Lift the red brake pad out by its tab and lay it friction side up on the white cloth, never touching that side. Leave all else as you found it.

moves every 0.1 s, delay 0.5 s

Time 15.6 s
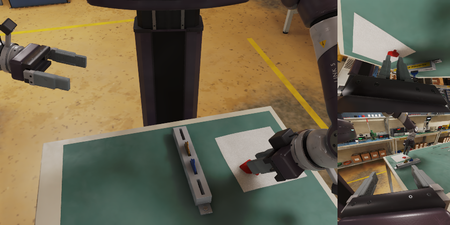C543 R446602396597517485486490401094e393524408 L545632353460581543427500432020e559547384

L500508502500502500500
L501510502
L501509502
L501506502
L500504501
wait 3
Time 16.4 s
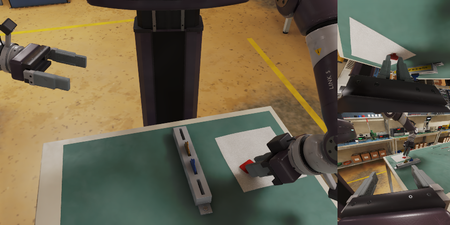C543 R446602396597517485486490401094e393524408 L545636353461581544426500433020e558551384

L501500502
L501501502500500500494
hold
L500501502500500500495
hold
L501501502500500500497
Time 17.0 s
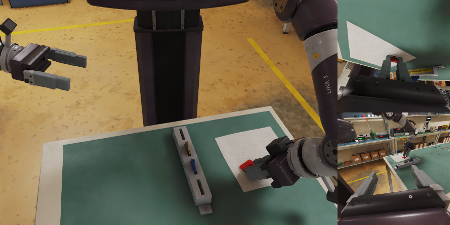C543 R446602396597517485486490401094e393524408 L545637353461581544426500433020e558554385

hold
hold
hold
L500499502
L500496502
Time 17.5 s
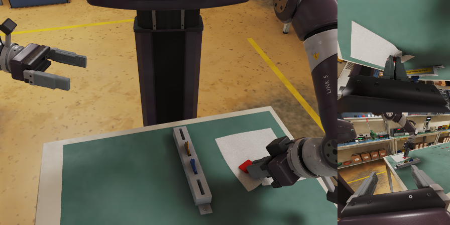C543 R446602396597517485486490401094e393524408 L545637353461581544426500433008e558554385

L500491502
L501487502
L501487501
L501488501
L500492502
L500495501
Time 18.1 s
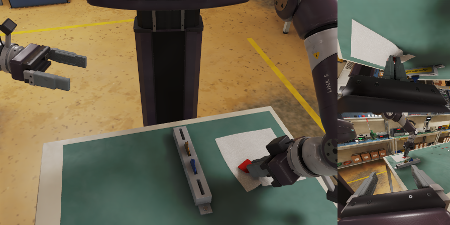C543 R447602396597517485487490401094e393524408 L545637353461581544426500433007e558553385

hold
hold
hold
L501495502496501503500
L501492503492503505500
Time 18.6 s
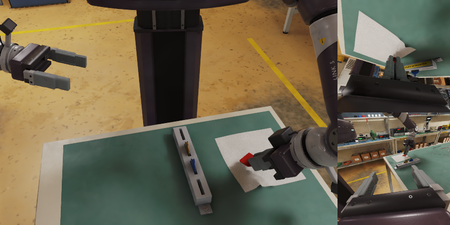C543 R446602396597517485486490401094e393524408 L545631353461581543426500433007e558546384

L501490503489506507500
L501491504488510509500
L502492504487512509500
L501493504488512509500
L501493504488512509500
L501494505488512508500
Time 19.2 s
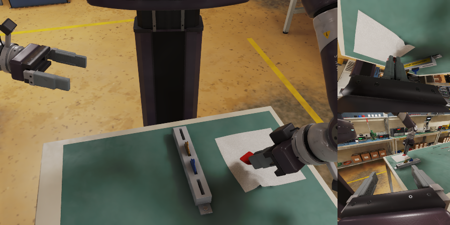C543 R446602396597517485487490401094e393524408 L545630353459582540425494435007e559541384

L501494505487512508500
L500495506487512508500
L500495506487512508500
L500496506488512508500
L501496505488513508500
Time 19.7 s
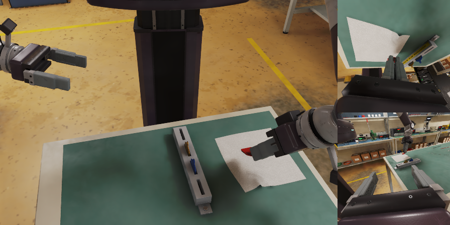C543 R446602396597517485487490401094e393524408 L545626355453583531416469456007e562531386

L500496505487513507500
L500497506487512507500
L500497506487512508500
L500498506487512508500
L500498506486512507500
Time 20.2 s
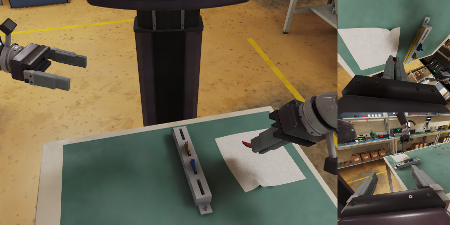C543 R446602396597517485487490401094e393524408 L545624357448582523415450485007e564525389

L499499506486511507500
L500499505486511507500
L500499505486511507500
L499499505486511507500
L499500505485511507500
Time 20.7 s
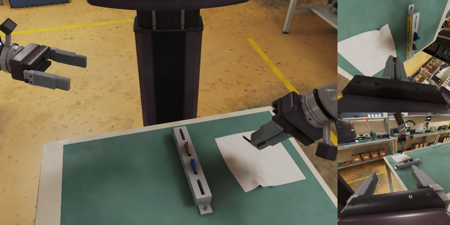C543 R446602396597517485487490401094e393524408 L545623360442580516423439518007e567523392

L499501505485511507500
L500501504485510507500
L500501504485510507500
L499501504484510507500
L499502503484509507500
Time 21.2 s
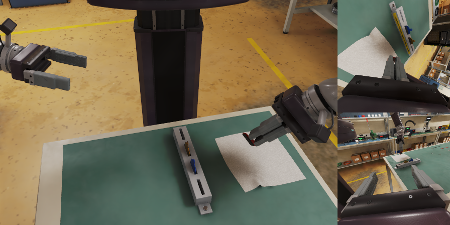C543 R447602396597517485487490401094e393524408 L545623362435575509437440549007e569523394

L499502503484508507500
L499502503484508507500
L499503502483508507500
L500503502483507507500
L500503502483507507500
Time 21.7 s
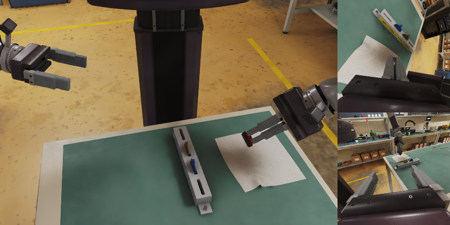C543 R447602396597517485487490401094e393524408 L544624364427569503456451575007e573526396

L499503501483506507500
L499504501483505507500
L499504501484504508500
L500504501488501508500
L500503501492499508500
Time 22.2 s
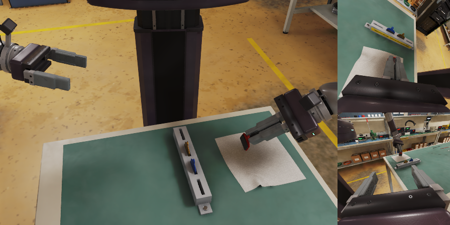C543 R447602396597517485486490401094e393524408 L543626365419559495474472593007e576532398

L500502501
hold
hold
hold
hold
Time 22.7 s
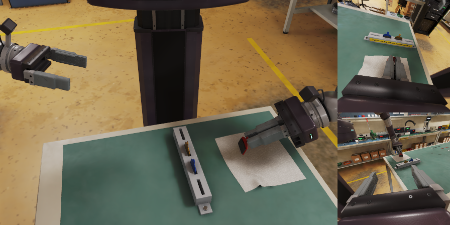C543 R447602396597517485486490401094e393524408 L543628365412545488485497599007e579541400

L503503500
L505507499500500499500
L508508499500500498500
L510508500500500497500
L512506502500500493500
L512504503501500488500
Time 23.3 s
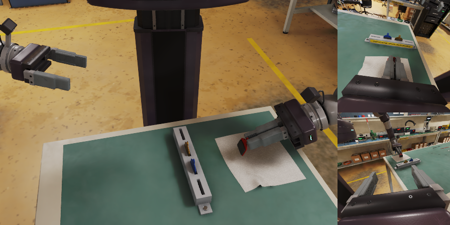C543 R447602396597517485486490401094e393524408 L543629365410541486484500599007e580544401

L510502503503500484500
L509503503503500482500
L507504503503500481500
L506504502504501480500
L505504502504501480500
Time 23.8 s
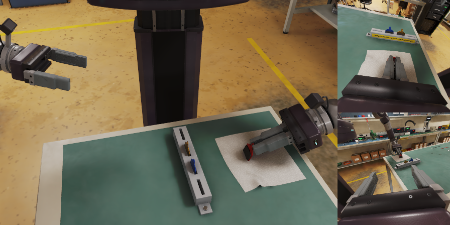C543 R447602396597517485486490401094e393524408 L547633365412546486484500599007e582546401

L505504503503500480500
L505504503503500480500
L504504503504501480500
L503504503504501480500
L503505503504500480500
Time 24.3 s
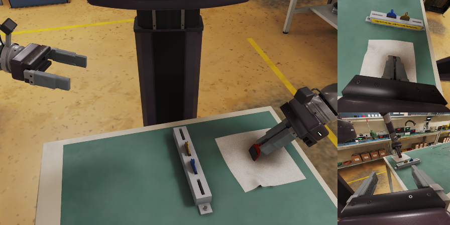C543 R447602396597517485487490401094e393524408 L552634365431572489484500599008e577532401

L503506503504500480500
L502506503504501481500
L502506503504501485500
L502505502502500490500
L501503502501500495500
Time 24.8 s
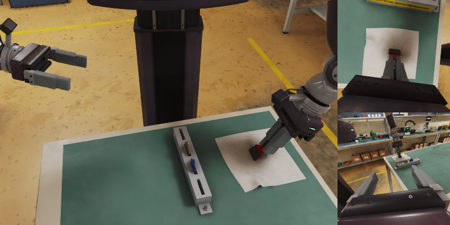C543 R447602396597517485487490401094e393524408 L555636366461592493484501599008e568521399

hold
hold
hold
hold
hold
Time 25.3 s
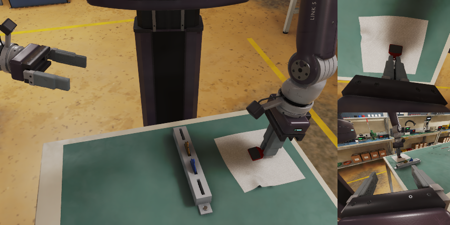C543 R446602396597517485486490401094e393524408 L556638366488599498484500599008e558517395

L501499501500500500509
hold
L501498501
L503495501
L505491501
L509482502500500503500
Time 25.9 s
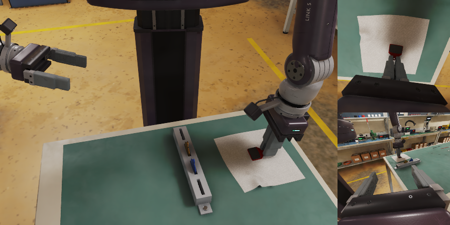C543 R446602396597517485486490401094e393524408 L556638366489599498484500599007e557517395

L511473503499500506534
L514463503498500510500
L515458503498500513500
L513459502498500513500
L510463501499500511500
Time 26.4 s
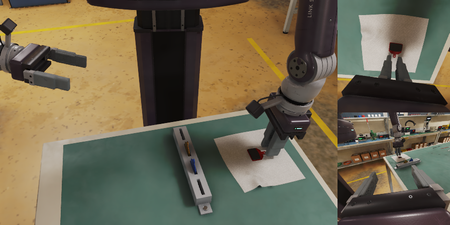C543 R446602396597517485487490401094e393524408 L557636366489599498484500599016e558516395

L506474501499500507500
L504484501500500504500
L502493501
hold
L500499501
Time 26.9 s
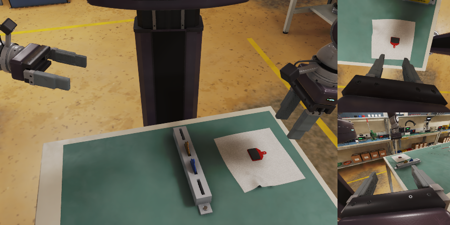C543 R447602396597517485487490401094e393524408 L564618368473596495484501599050e567503404

hold
hold
hold
hold
hold
